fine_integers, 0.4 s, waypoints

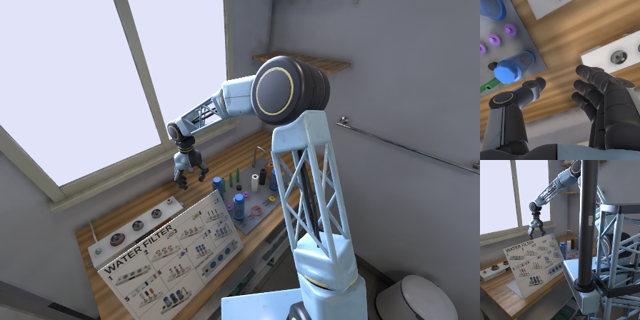R 648 359 1009, 0 3 -100, -21 98 3, 53, tips 0 -39 176, 30 37 178, 0 37 178, -30 37 178. Base. Camera 24 195 1636, 76 -8 -64, -10 -99 0
64829,35892,100902,-3273,31238,425,5328,0,-3939,17557,3034,3714,17808,0,3719,17798,-3035,3673,17805,0,0,0

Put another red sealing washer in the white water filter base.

72498,22589,103097,-238,31403,366,5312,0,-3988,17593,3034,3742,17818,0,3691,17845,-3034,3668,17819,25,0,-4
